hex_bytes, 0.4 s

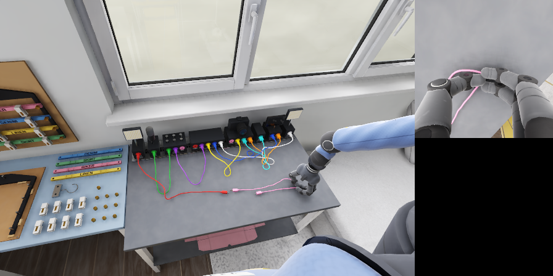R 512 954 513, 1 100 -1, 60 -1 -80, 0, tips 0 -8 159, 15 4 160, -15 5 160. Base. Head -16 49. Camera 962, 2 75 66, 100 -3 0

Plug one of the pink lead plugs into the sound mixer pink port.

8408078118028027DCFF6800800800800800800800800800800800800800800
